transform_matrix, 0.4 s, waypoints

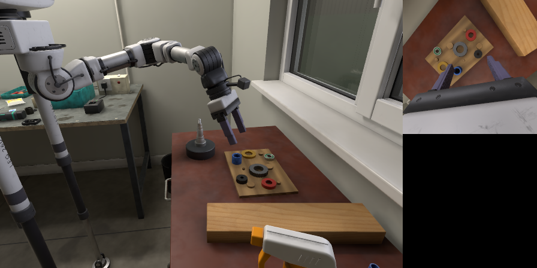R 789 -187 151, 35 -24 -90, -55 -83 1, 77. Base. Camera 616 -787 450, 10 90 -43, 99 -13 -3
matrix: 0.756 -0.553 0.350 0.789 -0.497 -0.833 -0.242 -0.187 0.425 0.009 -0.905 0.151; gripper: 0.077
base: 0.000 0.000 0.000

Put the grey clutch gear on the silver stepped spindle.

matrix: 0.812 -0.441 0.383 0.863 -0.395 -0.897 -0.196 -0.185 0.430 0.008 -0.903 0.069
